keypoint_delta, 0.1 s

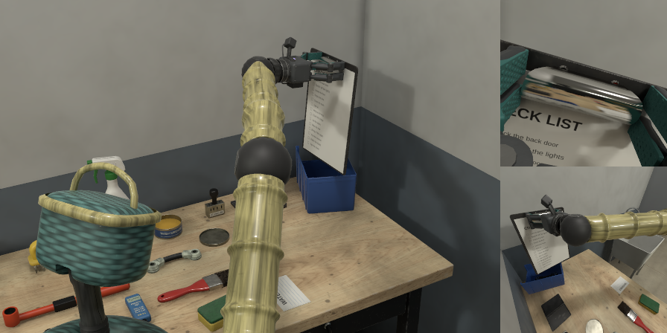R 203 561 1744, 88 9 47, 47 0 -88, 100. Camera 1013, -2 45 90, 100 4 0

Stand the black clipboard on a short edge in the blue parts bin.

R495510531483483507493483536
